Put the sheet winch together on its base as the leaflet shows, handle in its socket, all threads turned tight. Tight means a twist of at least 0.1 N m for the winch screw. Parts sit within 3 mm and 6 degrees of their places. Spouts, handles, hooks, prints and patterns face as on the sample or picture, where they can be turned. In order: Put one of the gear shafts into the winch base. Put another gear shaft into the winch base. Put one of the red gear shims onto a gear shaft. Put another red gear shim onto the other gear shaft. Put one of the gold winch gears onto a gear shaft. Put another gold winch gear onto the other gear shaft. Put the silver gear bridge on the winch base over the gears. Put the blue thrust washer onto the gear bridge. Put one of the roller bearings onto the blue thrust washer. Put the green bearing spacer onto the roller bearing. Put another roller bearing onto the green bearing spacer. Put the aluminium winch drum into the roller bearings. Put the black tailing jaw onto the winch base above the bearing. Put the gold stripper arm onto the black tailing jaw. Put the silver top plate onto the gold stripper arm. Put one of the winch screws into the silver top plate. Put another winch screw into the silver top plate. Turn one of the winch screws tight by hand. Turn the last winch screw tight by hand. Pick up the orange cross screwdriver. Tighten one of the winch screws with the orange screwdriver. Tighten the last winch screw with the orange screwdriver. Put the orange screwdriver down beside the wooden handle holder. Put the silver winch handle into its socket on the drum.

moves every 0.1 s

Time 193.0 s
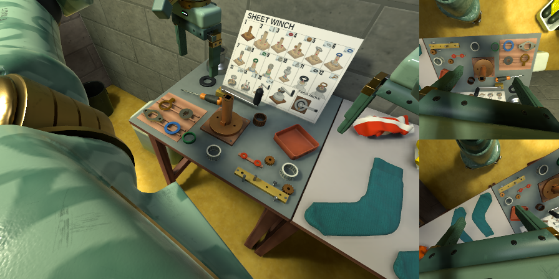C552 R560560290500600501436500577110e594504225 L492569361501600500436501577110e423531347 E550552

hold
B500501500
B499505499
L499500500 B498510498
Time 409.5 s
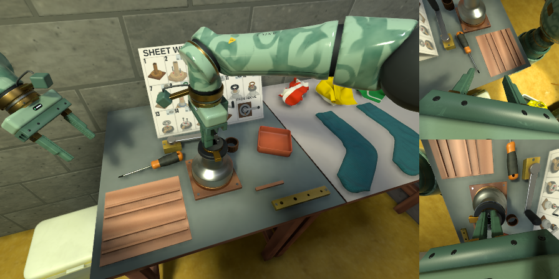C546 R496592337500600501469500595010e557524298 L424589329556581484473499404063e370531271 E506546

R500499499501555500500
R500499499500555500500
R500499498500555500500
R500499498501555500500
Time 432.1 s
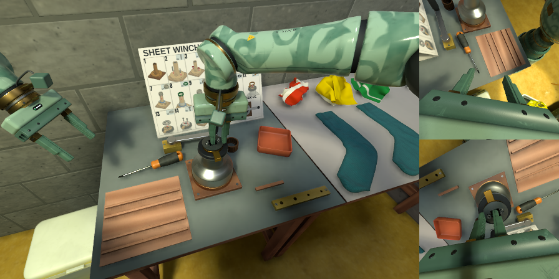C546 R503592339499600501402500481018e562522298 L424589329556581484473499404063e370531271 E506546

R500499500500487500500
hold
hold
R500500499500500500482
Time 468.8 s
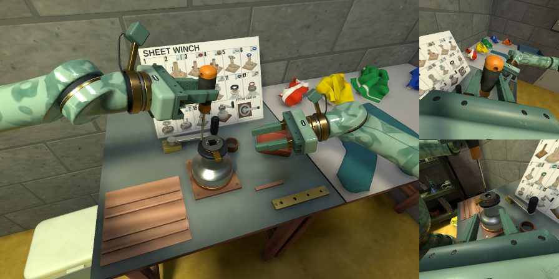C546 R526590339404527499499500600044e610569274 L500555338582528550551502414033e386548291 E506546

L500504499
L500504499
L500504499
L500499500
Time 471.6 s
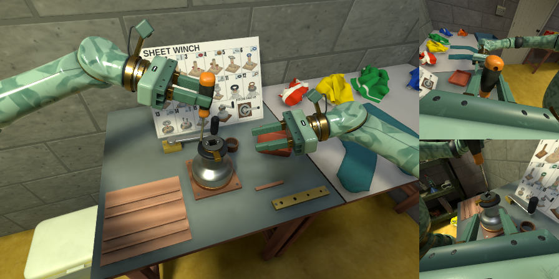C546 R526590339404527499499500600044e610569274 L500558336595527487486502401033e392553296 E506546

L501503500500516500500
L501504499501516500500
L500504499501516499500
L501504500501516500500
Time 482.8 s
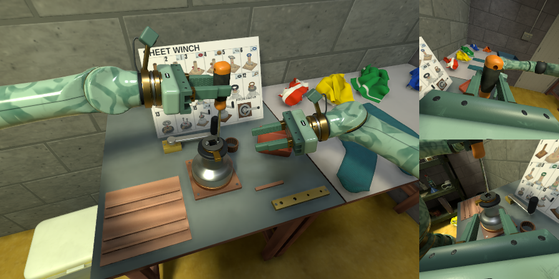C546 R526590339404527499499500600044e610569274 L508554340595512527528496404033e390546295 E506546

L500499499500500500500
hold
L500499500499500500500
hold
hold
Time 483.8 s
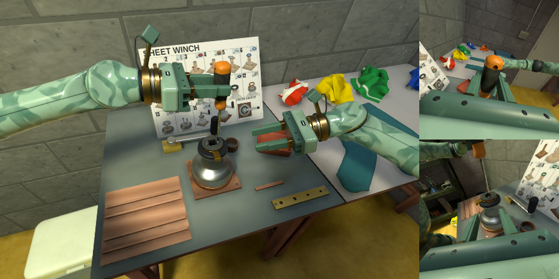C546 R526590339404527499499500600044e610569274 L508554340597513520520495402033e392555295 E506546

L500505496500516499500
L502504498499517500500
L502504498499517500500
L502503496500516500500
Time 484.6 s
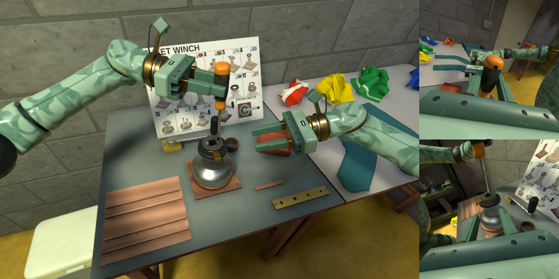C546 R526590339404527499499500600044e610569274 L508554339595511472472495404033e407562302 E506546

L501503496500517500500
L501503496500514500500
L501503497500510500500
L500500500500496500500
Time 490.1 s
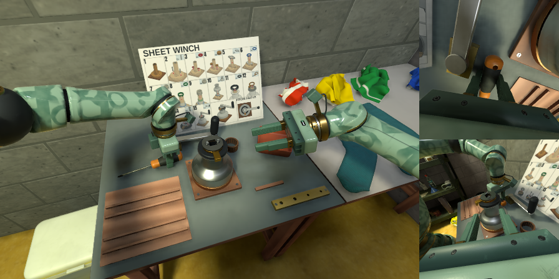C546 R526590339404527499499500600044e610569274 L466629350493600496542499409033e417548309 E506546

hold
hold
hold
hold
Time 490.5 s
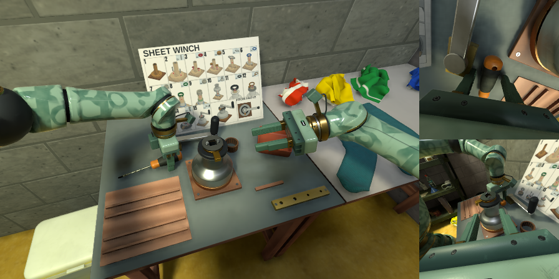C546 R526590339404527499499500600044e610569274 L466629350493600496542499409056e417548309 E506546

L500499501
R503500497500500498500 L500494501
R508499494500500495500 L500486501
R514498489500499491500 L500475501
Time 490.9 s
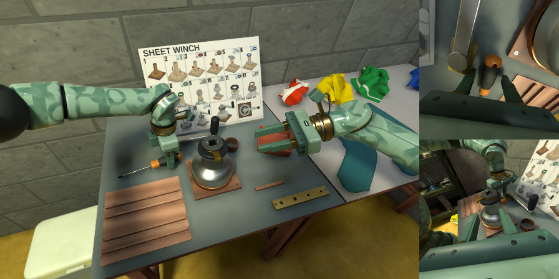C546 R529590337405532499499500600044e612567273 L466626349493600495542499409056e417547309 E506546

R520498485500499488500 L501467502501501499488
R524498482500499485500 L504467505503502497500
R527498480500498483500 L508473508503504494500
R528497479500498483500 L515480519503506491500
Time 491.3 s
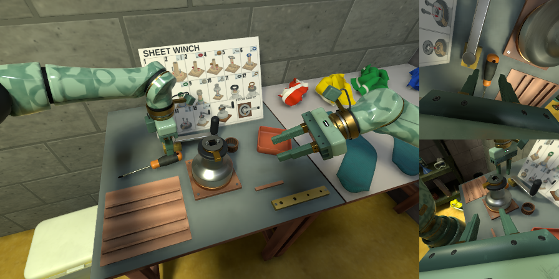C546 R539590330415553498497500600044e620559268 L468613353499600499538499408044e415540309 E506546

R529497479500498483500 L521485529504507490500
R529498479501498482500 L523488532504507490500
R529498480501498483500 L522490531504506491500
R526497481500498484500 L517499524503504493500
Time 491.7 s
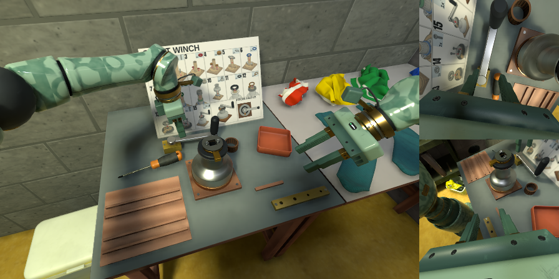C546 R552589321431573497495499600044e626550260 L478609366514599503529499404044e422541311 E506546

R523497484500499486500 L512509516502502495500
R517498488500499490500 L508513509
R511498492500499493500 L504512504
R505499495 L502507501501501500500
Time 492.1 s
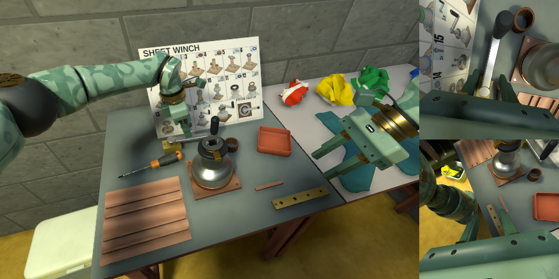C546 R558588316442581497494500600044e629545256 L481614370517598504528499404044e427546311 E506546

R501499498
L499500499500500500500
L499500499
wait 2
L500505499500499500500
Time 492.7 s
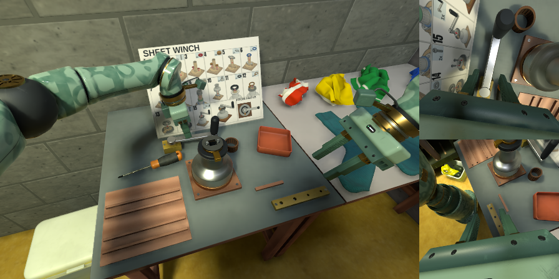C546 R559588316442581497494500600044e629545256 L481614370517598504527499404044e428546311 E506546

L501512499500498499500
L501518500
L501519500500499500500
L501516499
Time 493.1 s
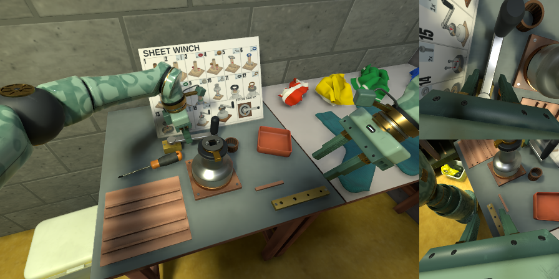C546 R559588316442581497494500600044e629545256 L481621370517598504530499404044e429550311 E506546

L500509500
L499504500
hold
hold
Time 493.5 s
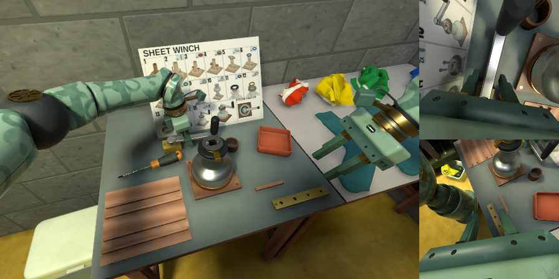C546 R559588316442581497494500600044e629545256 L481624370517598504530499405044e430552311 E506546

L500499499
hold
L500499500500500500467
hold
hold
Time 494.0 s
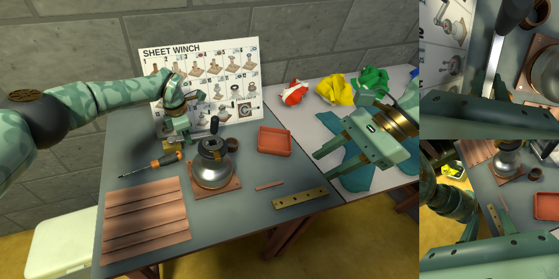C546 R559588316442581497494500600044e629545256 L481624370517598504530499405022e430552311 E506546

hold
hold
L500495499
L500489499
L500479500
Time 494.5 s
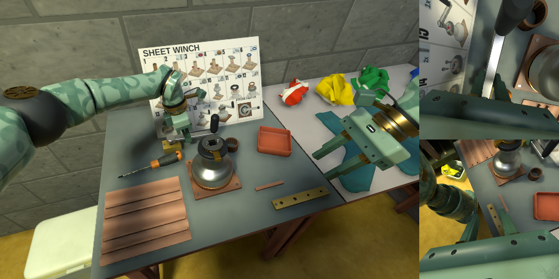C546 R559588316442581497494500600044e629545256 L481621369517598504530499405022e429551311 E506546

L502471499
L508464495501500499500
L515462491
L523462486500500498500
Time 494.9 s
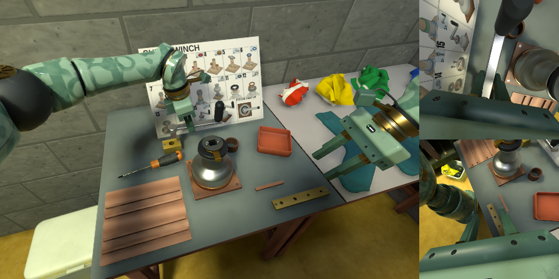C546 R559588316442581497494500600044e629545256 L486606367518598505530500405022e427543311 E506546

L530462482
L532462480500500498500
L532463480501500498500
L532464481501501498500
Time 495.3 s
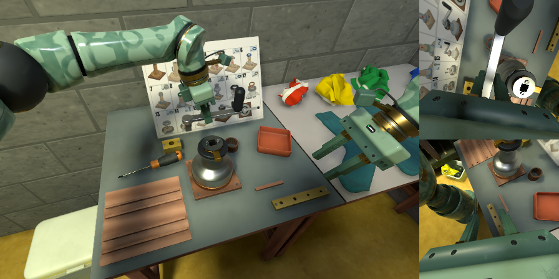C546 R559588316442581497494500600044e629545256 L499590359520598506530500405022e430534312 E506546

L531465482500501498500
L527470485500500498500
L521478487
L515490490
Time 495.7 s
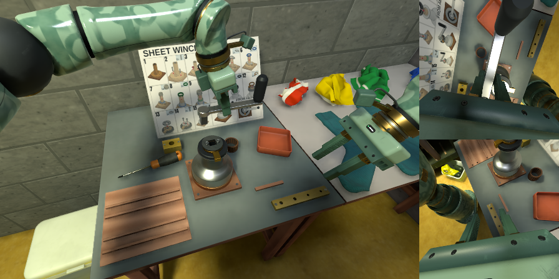C546 R559588316442581497494500600044e629545256 L510580353521598506530499404022e436527311 E506546

L511500493500501499500
L506508496
L502510498500500499500
L500507499
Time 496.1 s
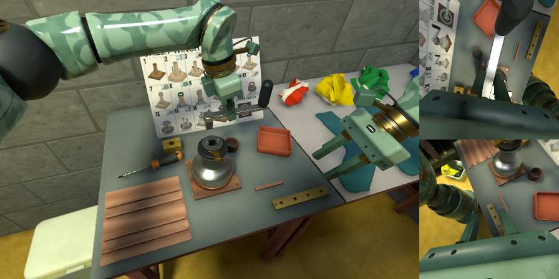C546 R559588316442581497494500600044e629545256 L512583351522597506529499404022e438529311 E506546

hold
hold
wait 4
L500499496501500499500
L501499491
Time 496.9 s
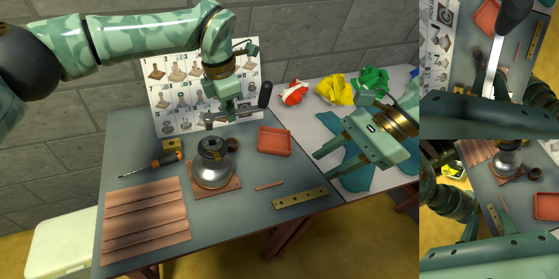C546 R559588316442581497494500600044e629545256 L512583351522597506529499404022e437529311 E506546

L503499487
L504498484
L505499483
L504499484500501499500
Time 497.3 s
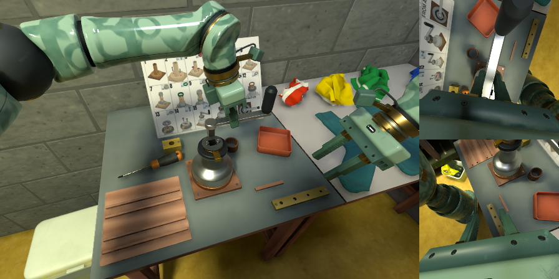C546 R559588316442581497494500600044e629545256 L514584345522597507529500404022e435529311 E506546

L502501488
L501502493
hold
hold
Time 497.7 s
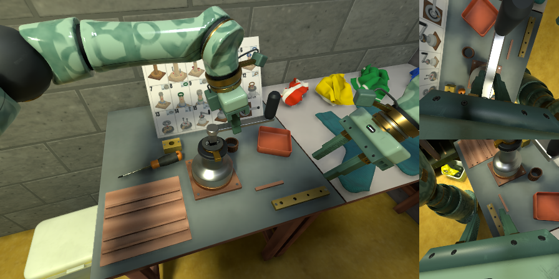C546 R559588316442581497494500600044e629545256 L514584341523597506528499404022e434529311 E506546

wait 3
L500500499500500500500
L500501499
L500501499
L500501499500500500500
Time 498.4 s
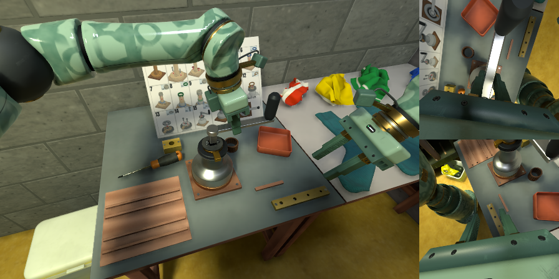C546 R559588316442581497494500600044e629545256 L515585341523597506528499404022e435530311 E506546

L500502499
L500502500
L500502500
L500502499
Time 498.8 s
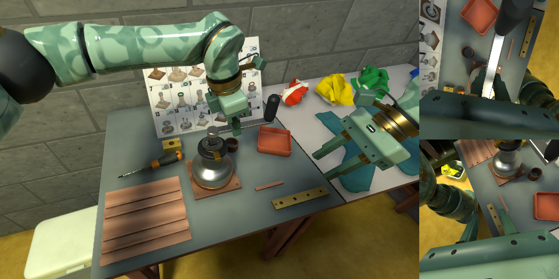C546 R559588316442581497494500600044e629545256 L515587341522597506528499404022e435530312 E506546

L500502499
L499502499
L499502499
L500502499
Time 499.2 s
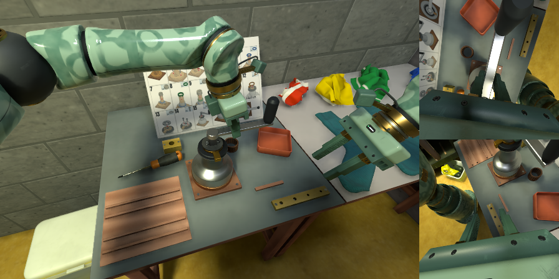C546 R559588316442581497494500600044e629545256 L514588341522597506528499404022e435531312 E506546

L500502499
L500502499
L500501500
L500501500
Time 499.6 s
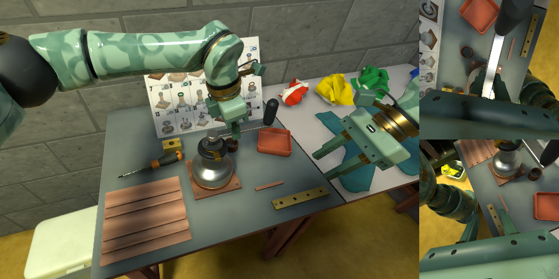C546 R559588316442581497494500600044e629545256 L515589341522597506528499404022e435532312 E506546

L500501499
hold
hold
hold
L499500500
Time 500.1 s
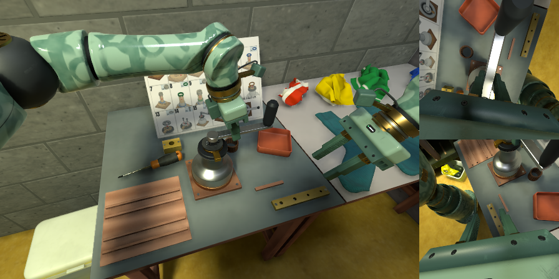C546 R559588316442581497494500600044e629545256 L515590341522597506528499404022e435532312 E506546

L499502500
L500503499
L500504499
L500504499
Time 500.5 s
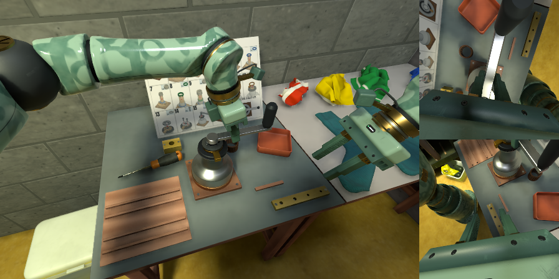C546 R559588316442581497494500600044e629545256 L515592341522597506528499404022e435533312 E506546

L500504499
L500499499
hold
hold
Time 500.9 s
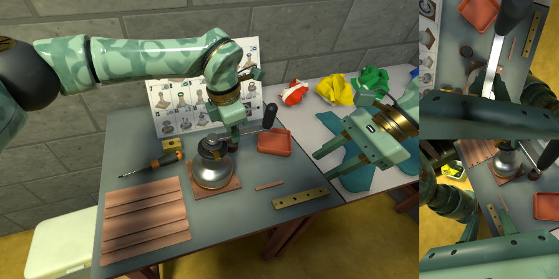C546 R559588316442581497494500600044e629545256 L515592341522597506528499404022e435534312 E506546

hold
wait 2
L500499500500500500510
hold
hold
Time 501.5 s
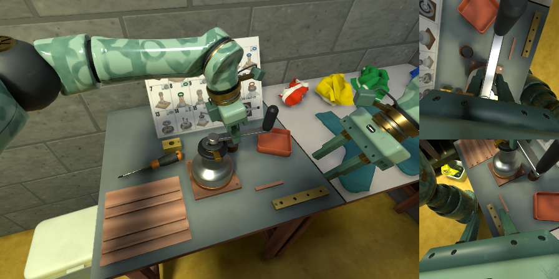C546 R559588316442581497494500600044e629545256 L515592341522597506528499404032e435534312 E506546

hold
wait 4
L500494499
L500488499
L499479499
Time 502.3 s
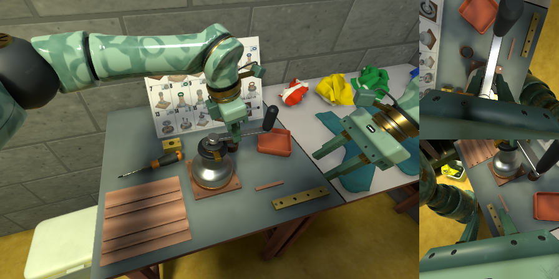C546 R559588316442581497494500600044e629545256 L515590341522597506528499404032e435532312 E506546

L499473498500502499519
L497474494501506497500
L494479491501511495500
L493484488501514494500
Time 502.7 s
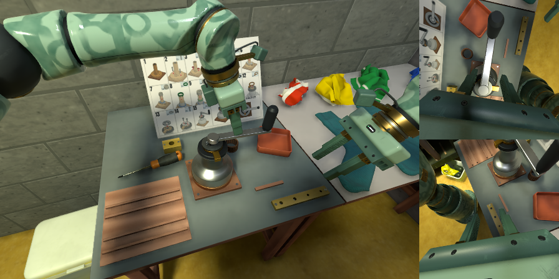C546 R559588316442581497494500600044e629545256 L513579339527596505520499402051e431528311 E506546

L492488487501515494500
L492489486500516493500
L492490486499516493500
L492490485499516493500
